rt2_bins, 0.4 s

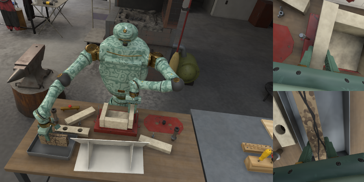R 638 -396 83, 0 1 -100, 100 -2 0, 32. L 373 104 123, 35 0 -94, 0 -100 0, 32. Base. Camera 1342 89 1108, -78 2 -63, -6 99 10

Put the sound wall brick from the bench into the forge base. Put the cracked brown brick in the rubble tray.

0 128 128 121 128 128 128 205 126 128 122 129 129 128 255 128 128 128
